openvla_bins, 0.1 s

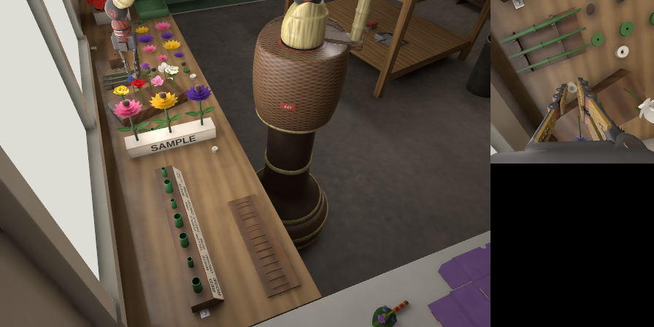R -492 -401 1499, -1 68 73, 100 -5 5, 21. Base. Camera 1772, 0 -68 -73

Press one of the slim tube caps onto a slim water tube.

128 126 106 127 126 126 22 128 128 128
